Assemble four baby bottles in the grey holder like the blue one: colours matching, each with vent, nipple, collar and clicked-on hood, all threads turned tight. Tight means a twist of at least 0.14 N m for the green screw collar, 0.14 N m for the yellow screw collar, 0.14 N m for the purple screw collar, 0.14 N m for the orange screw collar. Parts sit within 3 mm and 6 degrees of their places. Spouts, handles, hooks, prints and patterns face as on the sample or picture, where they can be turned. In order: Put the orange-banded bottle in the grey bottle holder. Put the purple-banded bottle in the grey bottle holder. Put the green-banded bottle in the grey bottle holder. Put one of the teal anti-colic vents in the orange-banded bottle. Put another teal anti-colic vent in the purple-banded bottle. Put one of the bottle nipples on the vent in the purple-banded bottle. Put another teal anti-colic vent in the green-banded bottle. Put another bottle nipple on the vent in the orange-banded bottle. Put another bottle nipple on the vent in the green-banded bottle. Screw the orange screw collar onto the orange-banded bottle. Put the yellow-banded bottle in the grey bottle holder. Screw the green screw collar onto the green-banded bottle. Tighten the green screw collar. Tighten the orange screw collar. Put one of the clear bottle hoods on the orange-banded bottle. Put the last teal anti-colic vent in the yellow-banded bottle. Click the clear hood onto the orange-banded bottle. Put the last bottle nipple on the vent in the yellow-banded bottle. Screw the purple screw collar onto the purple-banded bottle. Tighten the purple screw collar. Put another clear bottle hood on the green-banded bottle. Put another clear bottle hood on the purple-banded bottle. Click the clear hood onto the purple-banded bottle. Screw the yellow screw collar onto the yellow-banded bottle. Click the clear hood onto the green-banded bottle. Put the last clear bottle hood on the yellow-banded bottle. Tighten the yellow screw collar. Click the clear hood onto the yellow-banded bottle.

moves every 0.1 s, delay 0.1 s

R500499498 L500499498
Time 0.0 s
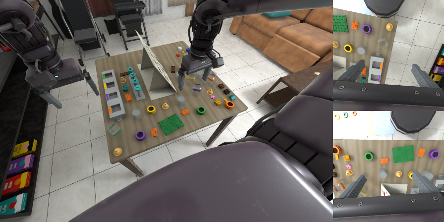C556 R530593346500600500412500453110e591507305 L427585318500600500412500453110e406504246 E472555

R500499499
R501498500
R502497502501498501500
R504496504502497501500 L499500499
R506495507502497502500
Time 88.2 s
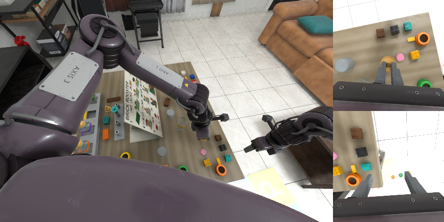C559 R601653284501600500599499517074e634552219 L548642305535594500498501400011e460537315 E514557

R456518471e495506538 L467457523499479501500
R458519472500500501500e493506543 L462463527499479501500
R461522474e491511546 L458470529500479501500
R466524476 L455476530500480501500
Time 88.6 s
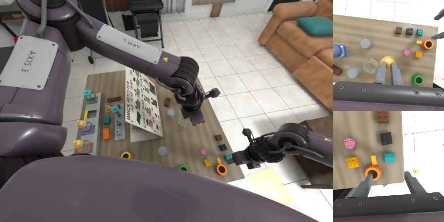C559 R582661273500600500599500517074e634555228 L533623317533594510529500404011e442527313 E514557

R479523483 L453481531500480501500
R492519492 L451484531500479500500e450500484
R499511496 L450485530500479500500e453503482
L450485529500479501500e457507482
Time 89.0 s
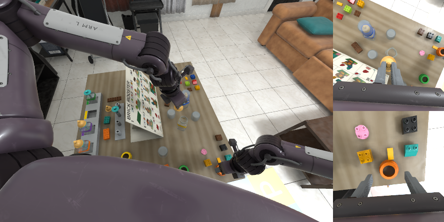C559 R574669267500600500599500517074e633560233 L511614331529594520558500418011e421524306 E514557

L449485528499479501500e460508481
L449484527500479500500
R503502499 L447484525500479501500
L446484523500479501500
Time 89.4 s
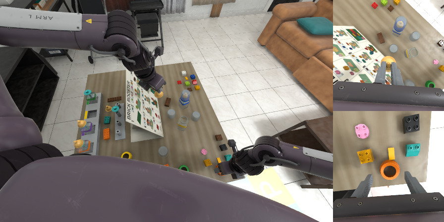C559 R574669267500600500599500517074e633559233 L488607345521594528581500441011e406526296 E514557

L446484521500480500500
L445484520500480500500e481508483
L445483518500479501500
L445483516500479501500
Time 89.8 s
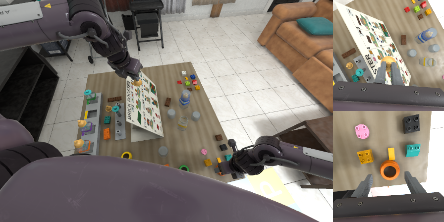C559 R574669267500600500599500517074e634559233 L463600355511594533595499469011e395529287 E514557

L444484514500479500500
L443484513500479500500
L443484511499479501500e497499495
R503502498 L442486509499479501500e500490495
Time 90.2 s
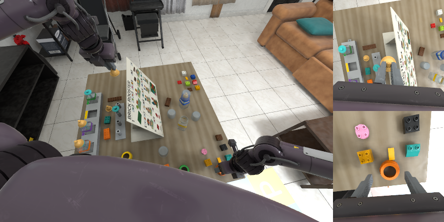C559 R575669268500600500599500517074e634559233 L437593363501594534600499501011e390533280 E514557

L442490508500480501500e502487497
L440497507500479501500e504487500
L439509506500478501500
L443520506500478501500
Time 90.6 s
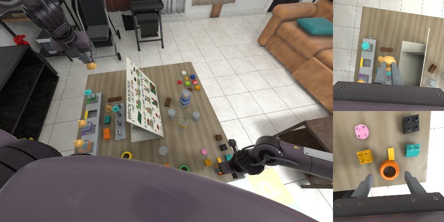C559 R575669268500600500599500517074e634559233 L410591368490594532595499531011e387532275 E514557

L451535504499479501500e507512519
L461546503500479501500e509515524
L472555501500478501500e512512526
L481557499500479501500e516510531
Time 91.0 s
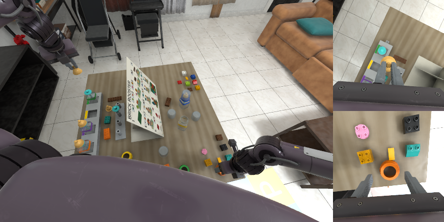C559 R575669268500600500599500517074e634559233 L390607371480594527580500560011e387540277 E514557

L488559497500480501500e519511534
L494557497500481500500e522513536
L498544496500488500500e522510535
L501528496500495500500
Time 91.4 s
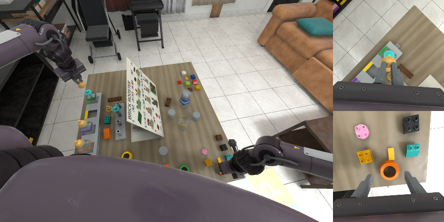C559 R575669267500600500599500517074e634559233 L384632371473594520560500580011e390545283 E514557

L502511496
L502503495
hold
hold
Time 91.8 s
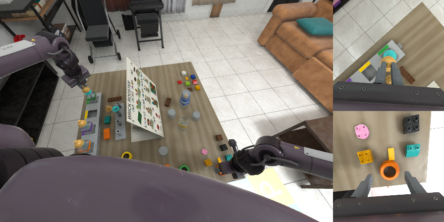C559 R575669267500600500599500517074e634559233 L385637371472594520558500582011e390546284 E514557

R503507499 L497503499
R504513499 L493508502e518510526
R503519499 L493514503e520512527
R502522499 L496519501
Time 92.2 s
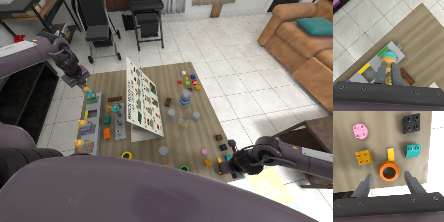C559 R575673268500600500599500517074e633561235 L382639374472594520558500582011e391548286 E514557

R502519499 L499516499500500500500
R502514498 L502512496
R502508497 L504507494
hold
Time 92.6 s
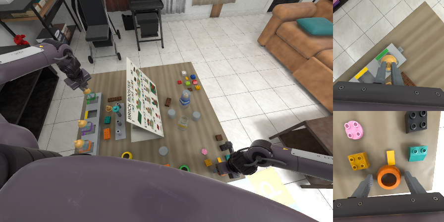C559 R575679268500600500599500517074e632564237 L381646375472594520558500582011e393549287 E514557

L505501494
R502502498500500500475 L505501495499501500519
L506501495
hold
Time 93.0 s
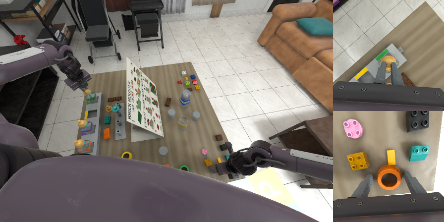C559 R575680268500600500599500517074e632564237 L380646375472594520558500582011e393549288 E514557

hold
hold
hold
hold
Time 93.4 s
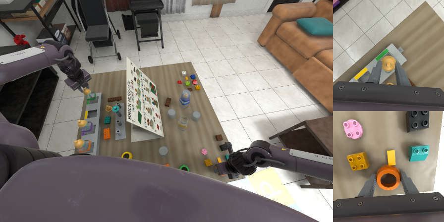C559 R575680268500600500599500516054e632564237 L381646375472594519557500582030e393549288 E514557

R503501498500500500493
R503502498500500500504
R502502499
hold
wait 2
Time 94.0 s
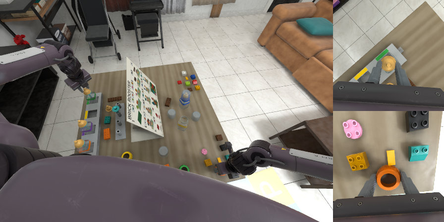C559 R575680268500600500599500516054e632564237 L381646375472594520557500582030e393549288 E514557

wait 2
R502496498501494501500 L506492494
R503489498500488501500 L506480494499502499540
R505480499500480500500 L507464494499505498540
R507472500500472500500e498491510 L510452493498509498540
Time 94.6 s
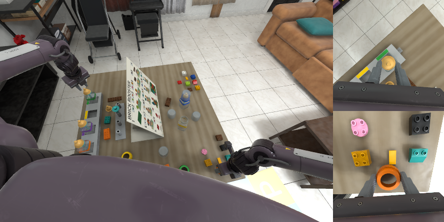C559 R576674268500600500594500534054e633561235 L381637375473594520560500580030e391547284 E514557

R514469503500467500500e500489505 L518446491497511498540
R522471506500465500500 L528446489497512497540
R527473510500464500500 L539452487497513497538
R528475511500464500500 L547460485497513498500e513479515
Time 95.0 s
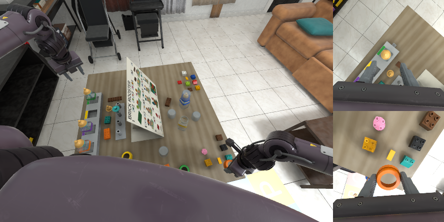C559 R583660272500600500565500576054e636554225 L390613372480595522573499569069e388543281 E514557

R528477512500464500500 L553470483497512498500e516470517
R530478512500464500500 L555477482497511498500e517470516
R530478512500464499500 L558489479496511498500e518476518
R530479512500464499500 L560497478496511498500
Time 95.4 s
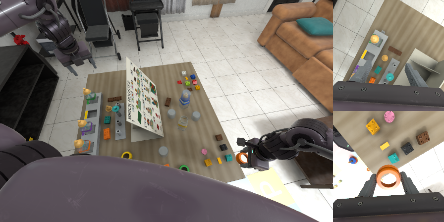C559 R594649278500600500516500599054e637550217 L413603366486597522584500554078e390533281 E514557

R529482512500467500500 L561501478496511498500
R527487511500471500500 L561504478496512498500
R521497508500482500500 L561504478496512498500
R514506504 L562504479496512498500e528485526
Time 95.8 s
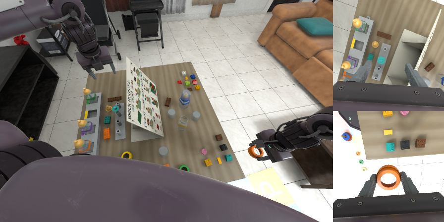C559 R605643283500600500475500597054e637549215 L439603358492598520592500538078e396529287 E514557

R508507501 L562504479496512498500e530485526
L562502480497511498500e532489526
L561503479497511498500e534492526
L560503478497512499500
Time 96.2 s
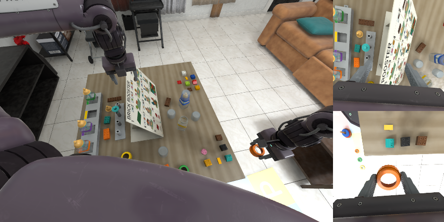C559 R606645284500600500475500597054e636549215 L464605349496599516598501522078e407521295 E514557

L560502478497512499500e541490523
R501501497 L560503479496512499500e545489521
L560504480496512499500e545495520
L560507480497511499500e545503520
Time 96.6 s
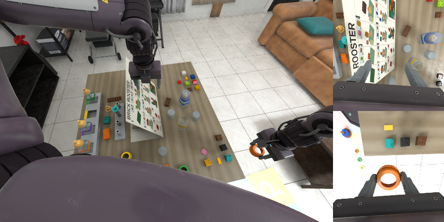C559 R605645284500600500475500597054e636549215 L490606341499599511600501503078e426515303 E514557

L558513480497511499500e546509519
L555520481497511500500
L550530482497512500500
L544538483497512500500
